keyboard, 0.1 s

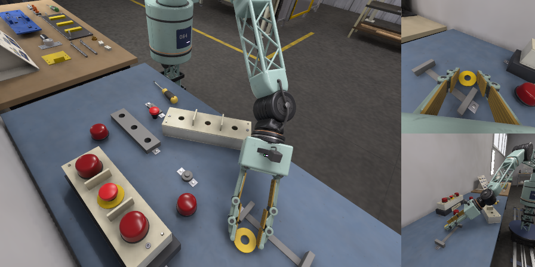R 162 537 156, -20 57 -79, -97 1 25, 57. Base. Camera 569, 6 74 68, 100 -8 0

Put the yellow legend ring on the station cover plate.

> a2 r19 w7 e1 x9
